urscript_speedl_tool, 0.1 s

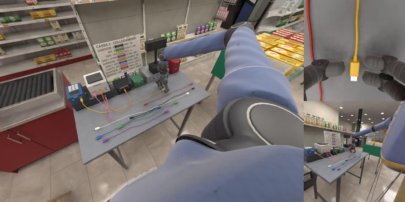R 107 763 785, 7 100 5, -50 -1 86, 27, tips 0 -26 159, 15 23 160, -15 24 160. Base. Head -36 50. Camera 778, 0 77 64, 100 0 0

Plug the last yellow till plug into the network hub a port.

speedl(in_tool([0.006, 0.003, 0.048, 0.00, 0.00, 0.00]), a=5)
rq_move(212)
set_thumb([0.000, -0.033, 0.000])
set_index([0.000, 0.000, 0.000])
set_middle([0.000, 0.000, 0.000])
set_base([0.000, 0.000, 0.00])
set_head([0.00, 0.00])
